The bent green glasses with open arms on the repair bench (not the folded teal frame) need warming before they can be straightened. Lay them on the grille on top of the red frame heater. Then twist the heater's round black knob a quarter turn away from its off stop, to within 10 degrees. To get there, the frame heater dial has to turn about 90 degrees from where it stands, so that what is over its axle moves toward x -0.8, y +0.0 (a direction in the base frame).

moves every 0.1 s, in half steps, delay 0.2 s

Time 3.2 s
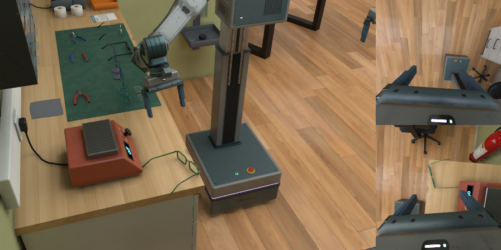C539 R488706515516596477414502450110e465700604 L697686630500600500405500469110e702571699

R556596473510482511500
R555580482510484511500
R547564489509486509500
R538546494507488508500
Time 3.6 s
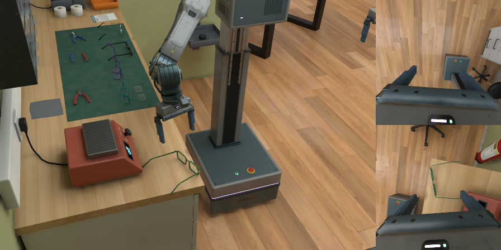C539 R497724509512598485419501441110e481708599 L697686631500600500405500469110e702571699

R525530498504492505500
R513514500
R505504503500498500500
hold
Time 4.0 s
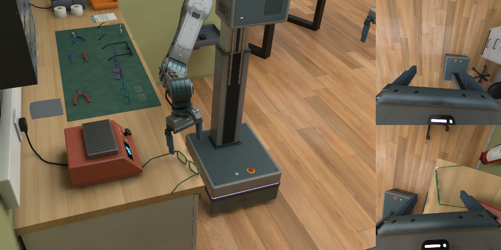C539 R503731508509599489423500437110e488710598 L697687631500600500405500469110e702571699

hold
hold
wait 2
R499494503
R499494504
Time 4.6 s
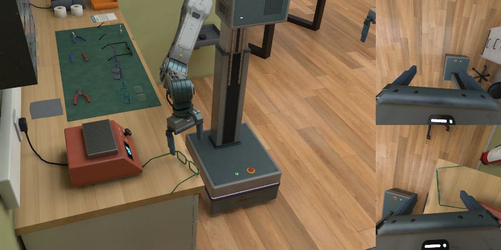C539 R503731508509599489423500436110e488710598 L697686631500600500405500469110e702571699

R499494504
hold
hold
R502512499500500500460
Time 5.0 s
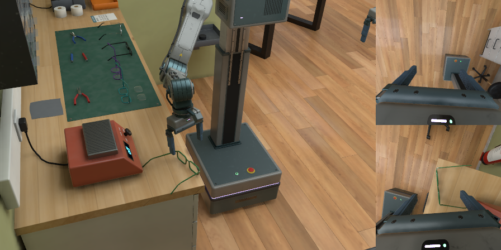C539 R503731508509599489423500436110e488710598 L697686631500600500405500469110e702571699

R504530499500500500460
R507554496500500500460
R509568495
R508574493
R507570496500500500460
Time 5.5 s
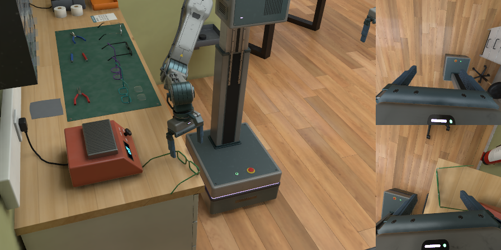C539 R504737508509599489423500436110e490712599 L697686631500600500405500469110e702571699

R505552496500500500460
R504532499500500500470
R502514499
R501504502
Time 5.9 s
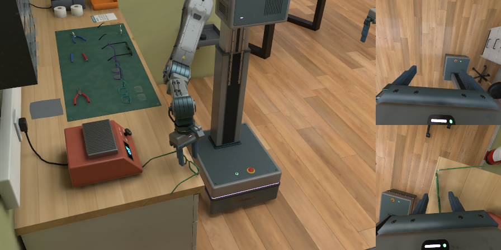C539 R505748506509599490423501436031e492715600 L697686631500600500405500469110e702571699

hold
R499498503498500501470
hold
hold
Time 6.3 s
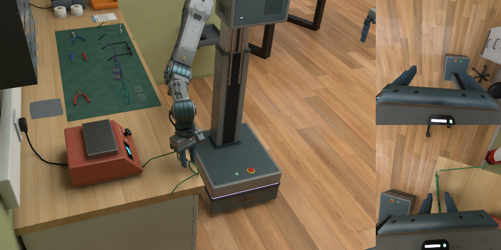C539 R505750506509599490423500436021e492715600 L697686631500600500405500469110e702571699

hold
hold
hold
R501482502
R497464503
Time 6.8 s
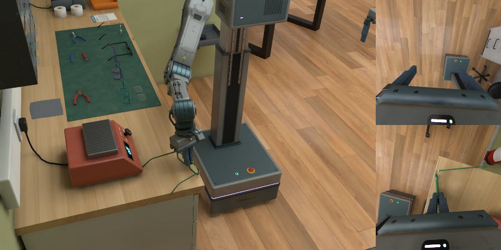C539 R505750506509599489423500436005e492715600 L697686631500600500405500469110e702571699

R482432504500502500500
R462406506501504497500
R441384507501510496500
R427376508503514495500
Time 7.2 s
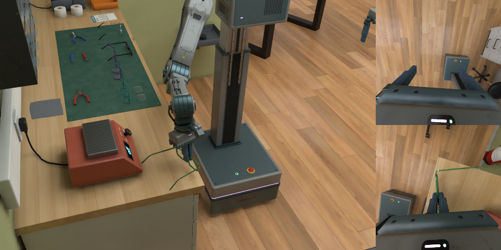C539 R502741506509599489422500437005e490712599 L697687630500600500405500469110e702571699

R414380508504518492500
R402388510506522492500
R388406512505522490500
R376424514506522492500
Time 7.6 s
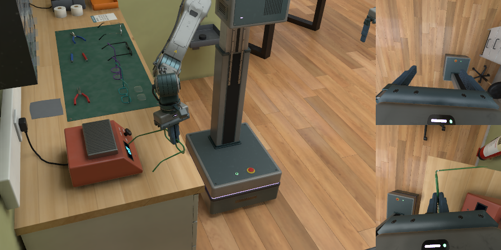C539 R489721507512599490417504445005e479702596 L697686631500600500405500469110e702571699

R365448513504522492500
R359466513504524492500
R355480515504524492500
R355490515504522492500
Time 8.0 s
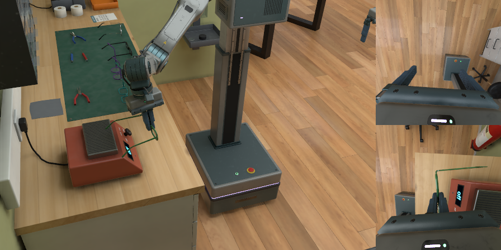C539 R466711509516598491410510457005e466691597 L697686631500600500405500469110e702571699

R361500515504518494500
R374508513503512497500
R403514511502508499500
R435516509
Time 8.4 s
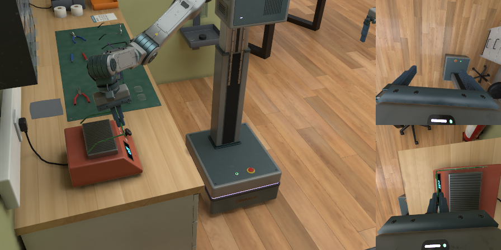C539 R442711511519598492407516468005e458682598 L697686631500600500405500469110e702571699

R468512506
R489504504
hold
hold
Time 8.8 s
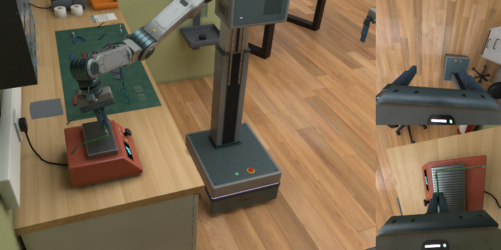C539 R434714512519598492406516469005e457679598 L697686630500600500405500469110e702571699

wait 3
R503496503
hold
hold
R504508505
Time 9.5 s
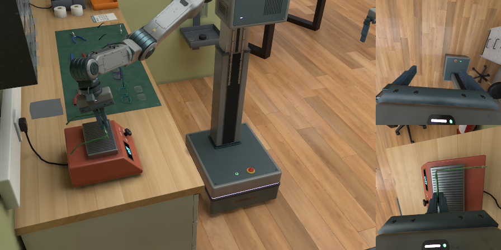C539 R433714512519598492406516469005e457679598 L697686631500600500405500469110e702571699

R504520505
R504526505
R504524505
R503518503
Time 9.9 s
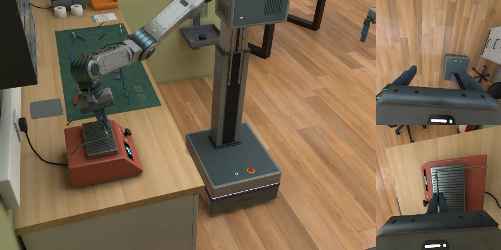C539 R434716512519598492406515469005e457680599 L697686631500600500405500469110e702571699

R503510503499500498526
hold
hold
R501498504
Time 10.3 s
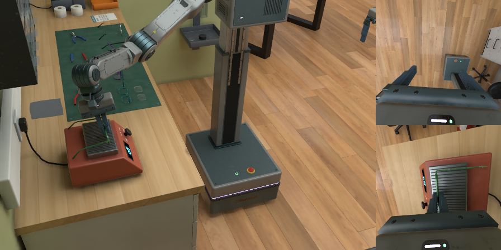C539 R434719512519598492406516469005e457681599 L697686631500600500405500469110e702571699

hold
hold
R501494504
R497478505
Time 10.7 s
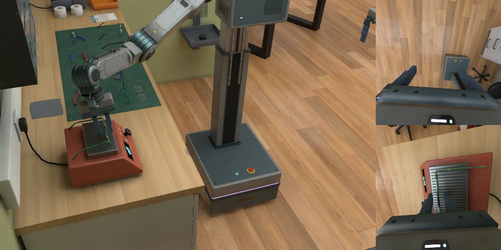C539 R434720512520598492406516469031e457681599 L697686631500600500405500469110e702571699

R496458508499500503500
R502442512
R514440516497502509500
R533460523494502521500
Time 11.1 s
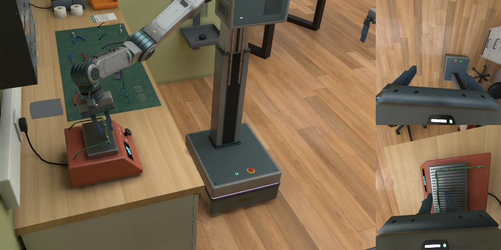C539 R434716512519598492406516469031e456680599 L697686630500600500405500469110e702571699

R550486530491502537504
R559514537490502552500
R558530546487502563511
R553540552485504570500
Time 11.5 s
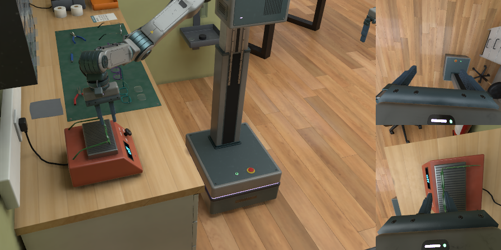C539 R439711516505599488405501470031e451688608 L697686631500600500405500469110e702571699

R547546554484504573507
R544548555484504573500
R540548556486504572504
R541548558488504571500
